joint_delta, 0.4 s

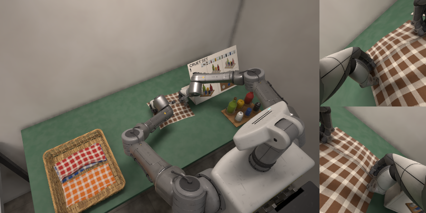R joints 67 46 -83 72 -125 49 -119, 722 -208 20, -9 0 -100, 99 -9 -9, 34, tips 15 27 134, 25 74 135, 7 80 137, -12 75 131. L joints 66 22 -84 73 40 -59 76, 738 -7 19, -9 1 -100, -99 9 9, 33, tips 15 -27 134, 25 -78 136, 7 -74 135, -11 -75 131. Torso joints 763. Base. Camera -33 403 1165, 55 -30 -78, -50 -87 -1

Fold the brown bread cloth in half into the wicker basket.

R496503498511502505506495t500500500i500500500m499490498r500501500 L496504500513500493503497t500500500i500505500m500501500r500499500 B500500500
